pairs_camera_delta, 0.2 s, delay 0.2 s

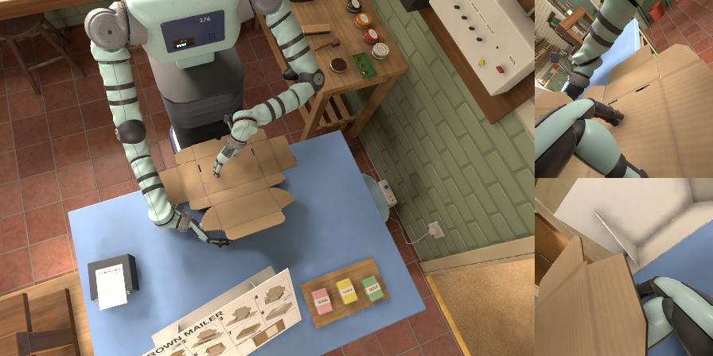R -138 159 1131, 92 -27 26, 31 95 -10, 81, tips 10 -9 104, 18 89 104, 3 90 105. L -152 -51 1243, -7 35 93, 61 -73 32, 81, tips 13 10 103, 18 -89 104, 3 -89 105. Base. Camera 2031, 8 -35 -93

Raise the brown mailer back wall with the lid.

R: position x=+0 y=+0 z=+0 rotation rx=+0.5 ry=+0.1 rz=+0.0 thumb thumb_x=+7 thumb_y=-4 thumb_z=-1 index index_x=+0 index_y=+0 index_z=+0 middle middle_x=+0 middle_y=+0 middle_z=+0 | L: position x=+10 y=+10 z=+5 rotation rx=-0.9 ry=+6.5 rz=+13.5 thumb thumb_x=+0 thumb_y=+0 thumb_z=+0 index index_x=+0 index_y=+0 index_z=+0 middle middle_x=+1 middle_y=+2 middle_z=+2 | base forward=+0 left=+0 turn_left=+0.0
